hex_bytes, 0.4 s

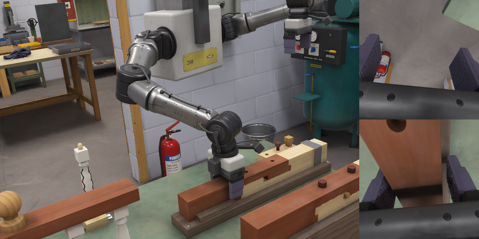R 84 540 886, 0 100 0, 53 0 -85, 68. L 403 269 1351, 0 100 0, -73 0 -69, 94. Base. Camera 609, -3 35 94, 100 8 0

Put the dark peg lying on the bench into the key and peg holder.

80D7F96AD8037FF81C471800800800800800800000800800800
